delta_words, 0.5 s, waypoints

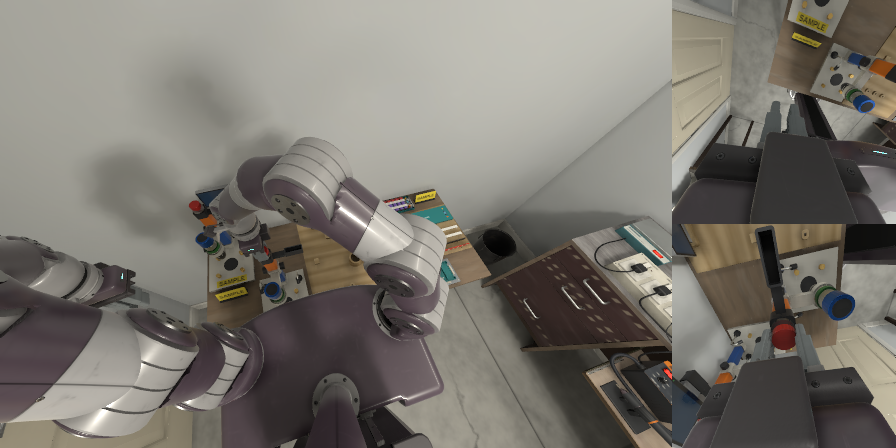R -220 611 275, 1 100 -2, 28 -2 -96, 32. L -435 510 110, 0 100 1, 91 0 41, 13. Base. Camera 926, 0 86 52, 100 0 0

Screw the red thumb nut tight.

R left 3 down 3 away 5 tipaway 1 close 32 L right 0 tipaway 0 B500500500
